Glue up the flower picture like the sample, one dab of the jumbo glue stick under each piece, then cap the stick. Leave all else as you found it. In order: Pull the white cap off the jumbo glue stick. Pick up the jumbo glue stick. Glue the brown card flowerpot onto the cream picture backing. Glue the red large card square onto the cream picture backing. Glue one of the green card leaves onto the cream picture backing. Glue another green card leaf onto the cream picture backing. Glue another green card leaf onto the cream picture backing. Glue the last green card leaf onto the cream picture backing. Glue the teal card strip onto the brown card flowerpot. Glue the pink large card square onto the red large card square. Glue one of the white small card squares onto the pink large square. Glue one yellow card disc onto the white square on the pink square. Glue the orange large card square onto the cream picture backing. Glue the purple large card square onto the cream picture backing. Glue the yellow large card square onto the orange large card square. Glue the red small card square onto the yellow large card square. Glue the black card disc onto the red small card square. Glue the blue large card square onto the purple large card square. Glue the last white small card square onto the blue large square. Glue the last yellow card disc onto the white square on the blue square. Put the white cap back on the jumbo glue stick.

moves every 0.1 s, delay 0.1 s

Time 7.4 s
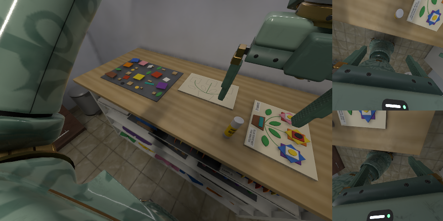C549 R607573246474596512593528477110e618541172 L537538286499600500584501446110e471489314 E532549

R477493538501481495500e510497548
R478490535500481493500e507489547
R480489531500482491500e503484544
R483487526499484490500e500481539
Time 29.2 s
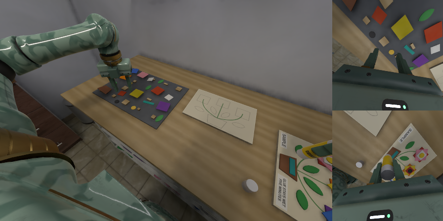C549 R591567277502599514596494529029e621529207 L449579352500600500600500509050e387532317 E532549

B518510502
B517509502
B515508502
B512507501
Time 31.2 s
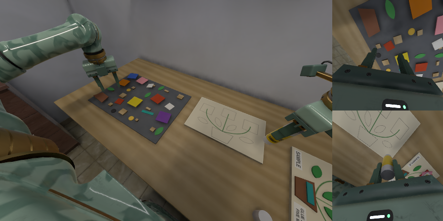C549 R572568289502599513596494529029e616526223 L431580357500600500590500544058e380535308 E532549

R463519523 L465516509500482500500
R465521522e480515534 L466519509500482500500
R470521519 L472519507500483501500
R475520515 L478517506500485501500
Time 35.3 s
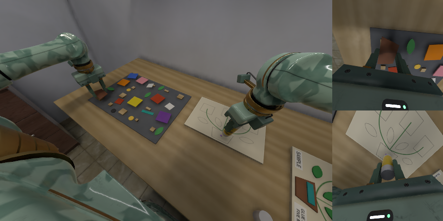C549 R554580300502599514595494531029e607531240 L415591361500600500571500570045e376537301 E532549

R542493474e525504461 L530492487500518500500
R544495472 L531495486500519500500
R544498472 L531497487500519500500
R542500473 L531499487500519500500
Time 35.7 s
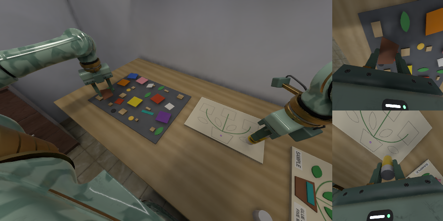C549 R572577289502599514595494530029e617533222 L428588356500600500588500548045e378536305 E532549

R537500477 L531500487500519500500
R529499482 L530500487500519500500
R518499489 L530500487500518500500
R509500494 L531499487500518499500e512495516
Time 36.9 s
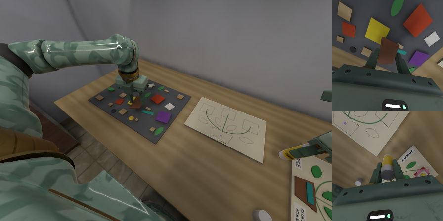C549 R588578279502599514595494530029e621535208 L468589339499600500594501465045e399532325 E532549

L531499487500518499500
L531499487500519500500
L530499487500519500500
L528499488500517500500
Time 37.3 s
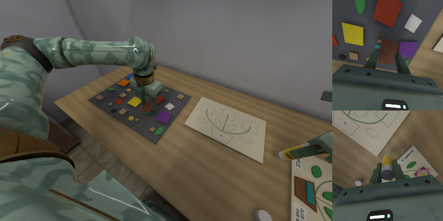C549 R588578279502599514595494530029e621535208 L481589334500600500580501440045e411531331 E532549

L517500492500510500500
hold
hold
L499499500500500499500
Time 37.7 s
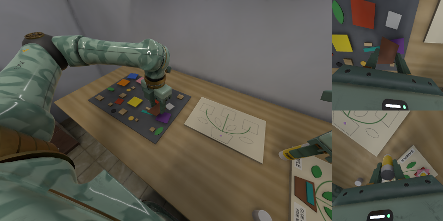C549 R588578279502599514595494530029e620535208 L487589331499600500572501430045e415531333 E532549

hold
hold
L513499494500508500500
L526499489500516500500
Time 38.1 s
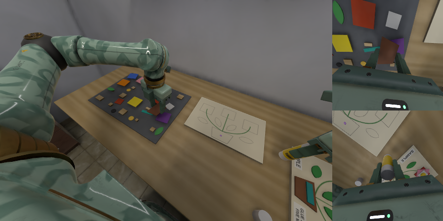C549 R588578279502599514595494530029e621535208 L488589331500600500571500429045e417531334 E532549

L531500487500518500500
L531500487500518500500
L530499487500519500500
L530499487500519500500
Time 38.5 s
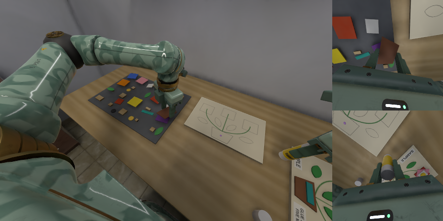C549 R588578279502599514595494530029e621535208 L501589325500600500549500413045e432531337 E532549

L531499487500519500500
L531499487500519499500
L531499487500519499500
L530500487501518500500
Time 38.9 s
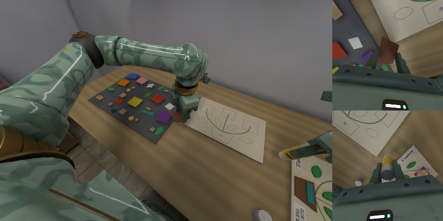C549 R588578279502599514595494530029e621535208 L515588320500600500522500402045e446532338 E532549

L530500487501518500500
L530499487500519499500
L530499487500519499500
L530500487500519500500
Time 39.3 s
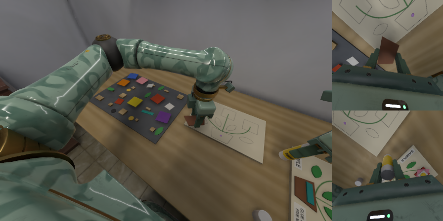C549 R588578279502599514595494530029e621535208 L528588314500600500493500400045e461534335 E532549

L530502487500518500500
L530505487500518499500
L529509488500518499500
L527512488501518499500
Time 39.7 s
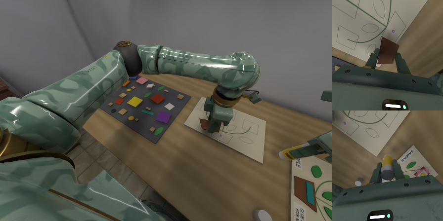C549 R588578279502599514595494530029e621535208 L541590308500600499466499406045e474538331 E532549

L522512490501516499500
L516511493500513499500
L509509496500508500500
L504506498501504500500
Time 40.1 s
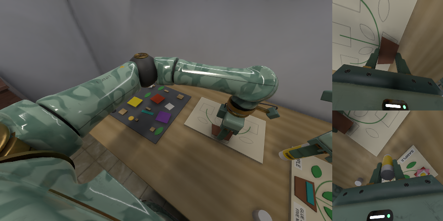C549 R588578279502599514595494530029e620535208 L550596305500600499446499416045e481543327 E532549

hold
L500500500
hold
hold
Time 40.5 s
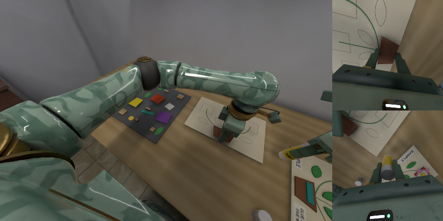C549 R588578279502599514595494530029e621535208 L551597304500600500444500417045e482543326 E532549

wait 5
L498504501
L498509502500501500500
L499509502
L499505501500500500509
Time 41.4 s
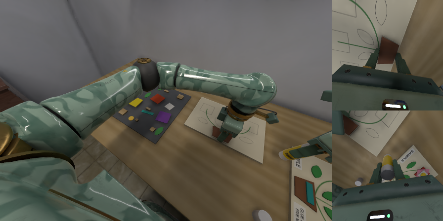C549 R588578279502599514595494530029e621535208 L550599305500600500444500417045e481545326 E532549

hold
L500500499
hold
hold
hold
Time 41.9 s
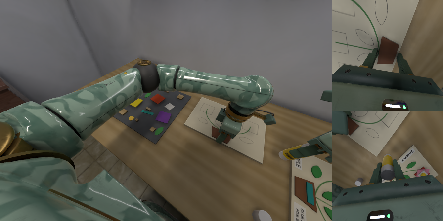C549 R588578279502599514595494530029e621535208 L550600305500600500444500417054e481546326 E532549

L500492499
L498485500
L493481505500501500500
R499499501 L485481511500501500514
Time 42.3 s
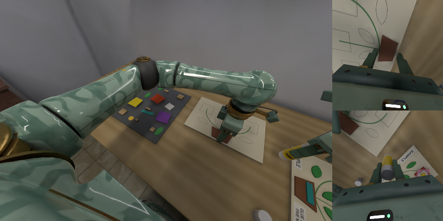C549 R588578279502599514595494530029e620535208 L549595306500600500443500418054e480542327 E532549

R495499507 L474483520500502500500
R488499514 L464486528500503500500
R479499527 L459491532e456501516
R472499538 L457495534500502500500
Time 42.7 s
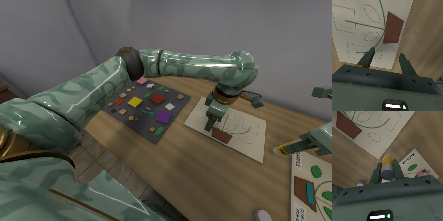C549 R585578284502599513595494530029e620534212 L538589315500600500441500419068e470539332 E532549

R468499544 L456498535500503500500
R467498545 L456499534500503500500
R466498545 L456499534500503501500
R466499546e468502545 L457500534500502501500
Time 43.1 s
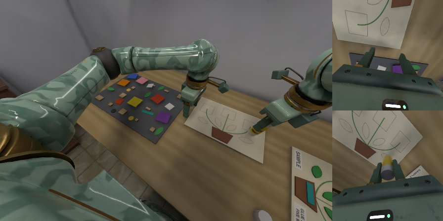C549 R570578305502599513595494530029e608532238 L517588333501600500437500422068e445541338 E532549

R467500546e465504542 L458502533500502500500
R466502546 L457502534500503500500
R466504545 L457504534500503501500
R468506544 L459506533500502501500
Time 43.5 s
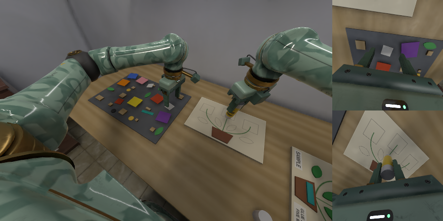C549 R556579325502599512595494531029e591533256 L499590348500600499434500425068e428543336 E532549

R473507537 L465507527500502500500
R478507529 L472506521501502500500
R486505518 L483505513
R494503509 L492503506
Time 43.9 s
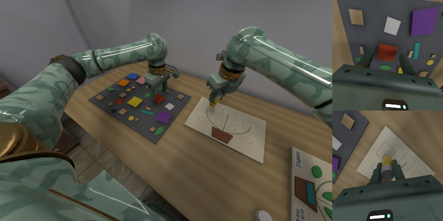C549 R546582338502599513595494530029e576535266 L487593357500600500432500426068e419545334 E532549

R499502503 L497501501
R500500501 L499500500500501500500
hold
hold
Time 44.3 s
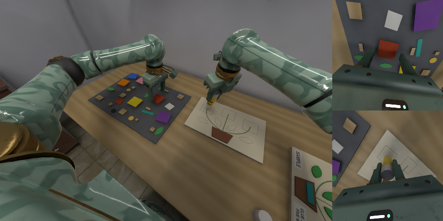C549 R546583339502599514595494530029e575536266 L486593358500600500432500427068e418546334 E532549

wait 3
L500499499
hold
L501499499
hold
L500499499
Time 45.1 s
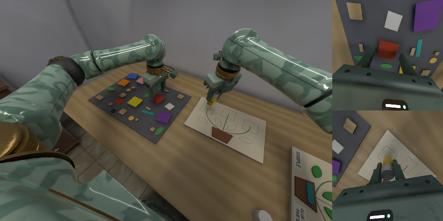C549 R546583339502599514595494530029e575536266 L486593358500600500432500427068e418545334 E532549

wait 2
L500502499
R500500499 L500506499
R500504499 L499509500
R499508499 L499509500500499500500
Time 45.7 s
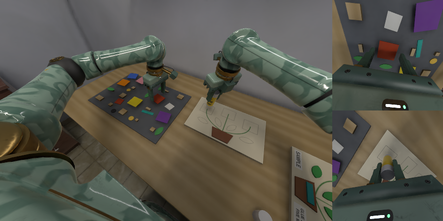C549 R546583339502599514595494530029e575536266 L486595358500600500432500427068e418547334 E532549

R499510499 L499509500
R499509499 L499507500
R500505499501501500500
hold
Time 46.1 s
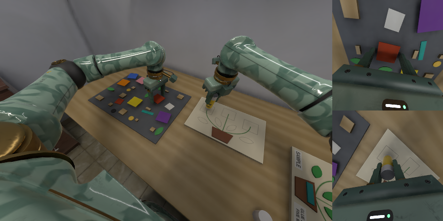C549 R546587339502599514595494530029e576538266 L486599358500600499432500426068e418548333 E532549

hold
L500500500500500500485
hold
hold
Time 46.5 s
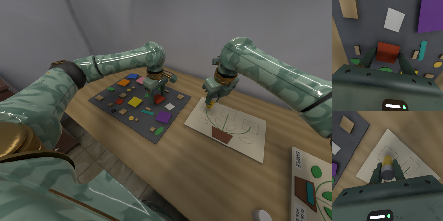C549 R546587339502599515595494530029e576538266 L486599358500600500432500426055e418548333 E532549

hold
L500500500501500500497
hold
L500500499500500500500
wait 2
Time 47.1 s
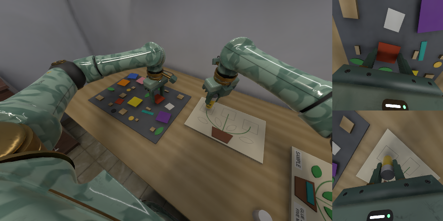C549 R546587339502599515595494530029e576538266 L486599358500600500432500426055e418548333 E532549

R500495500 L500493500
R501487499 L501485500
R506482495 L507481497
R514483490 L516482494500499500500
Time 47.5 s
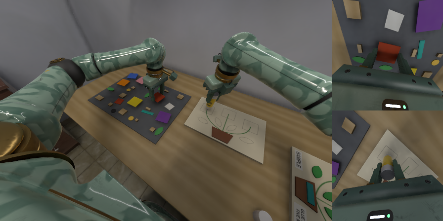C549 R547583338502599514595494530029e577536265 L487594358500600500433500426055e419546334 E532549

R527487483 L529486492500498500500
R538490477 L540489489500497500500
R543493473 L547491487500496500500
R543495472 L548494486500497500500
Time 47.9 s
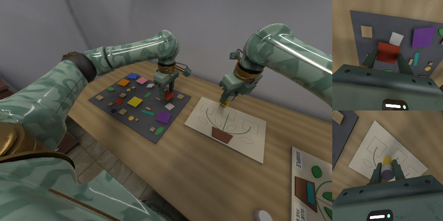C549 R561578330502599515595494529029e591534257 L503589353500600500436500423055e433543337 E532549

R543498472 L548497486500497500500
R542499473 L548499487500497500500
R537500477 L548502487500497500500e546503496
R528500482 L547505486500497499500
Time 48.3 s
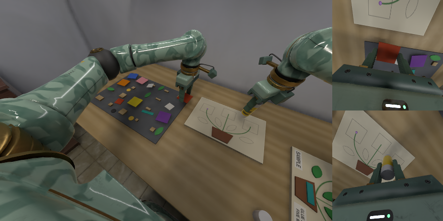C549 R579578318502599515595494530029e604535244 L524589348499600500439499421055e453542337 E532549

R517500488 L546509487500497499500
R509499494 L543511488501497499500
R503499498 L534512491501497499500
L526512493
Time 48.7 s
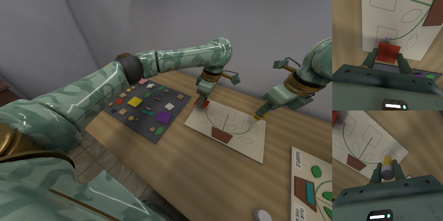C549 R584578315502599514595494530029e607536240 L542593342500600500443500418055e471544332 E532549

L516510495500499500500
L507507498
L502503499
hold
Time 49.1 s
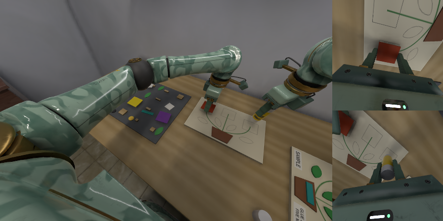C549 R584578315502599514595494530029e607536240 L546597341499600500444499417055e476546329 E532549

R500499499
hold
hold
hold
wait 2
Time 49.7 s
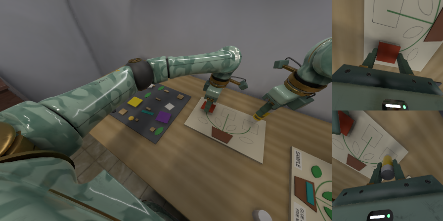C549 R584578315502599514595494530029e607536240 L546597341500600500444500417055e475546329 E532549

L499500500
hold
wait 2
L499504500
L499509500500499500500
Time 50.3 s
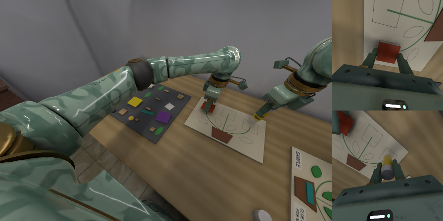C549 R584578315502599514595494530029e607536240 L546598341500600500444500417055e475546330 E532549

L499509500
L500505500500500499509
hold
hold
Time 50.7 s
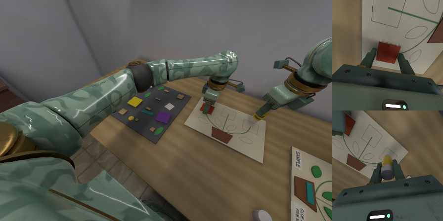C549 R584578315502599514595494530029e607536240 L546600341500600500444500417064e475548329 E532549

hold
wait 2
L499492499
L498485499
L492481502
